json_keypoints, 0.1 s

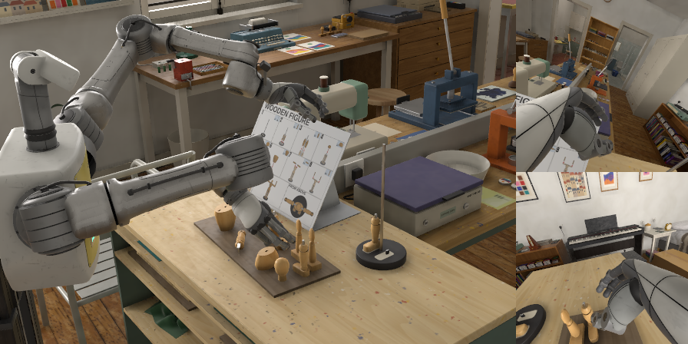R 578 53 124, 68 -2 -73, -3 -100 1, 37, tips 14 24 134, 26 77 135, 7 77 135, -11 43 72. L 722 312 341, 59 -57 -57, -70 -72 0, 34, tips 14 -25 134, 26 -76 135, 7 -76 135, -11 -43 71. Base. Camera 328 -1374 939, 12 91 -40, 99 -15 -5
{"right": {"points": [496.0, 55.1, 212.2, 578.4, 81.1, 124.1, 577.0, 24.1, 124.4], "thumb": [14.3, 24.2, 133.7], "index": [25.8, 77.3, 135.4], "middle": [6.5, 77.4, 135.0], "ring": [-10.5, 43.2, 71.5]}, "left": {"points": [651.4, 380.7, 409.2, 702.9, 292.4, 340.8, 740.7, 331.1, 340.6], "thumb": [14.4, -25.5, 134.4], "index": [26.0, -75.7, 135.2], "middle": [7.3, -75.7, 135.2], "ring": [-10.7, -43.3, 71.3]}, "base": [0.0, 0.0, 0.000]}

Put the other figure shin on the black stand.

{"right": {"points": [499.6, 55.0, 207.2, 582.0, 80.6, 119.2, 580.5, 24.3, 119.5], "thumb": [14.3, 25.1, 133.7], "index": [25.8, 75.9, 135.4], "middle": [6.5, 77.3, 135.4], "ring": [-10.6, 42.8, 71.3]}, "left": {"points": [651.4, 380.8, 409.1, 702.8, 292.4, 340.7, 740.7, 331.3, 340.6], "thumb": [14.5, -25.5, 133.9], "index": [25.9, -76.3, 135.1], "middle": [7.3, -75.1, 135.2], "ring": [-10.7, -43.6, 71.0]}, "base": [0.0, -0.1, -0.001]}
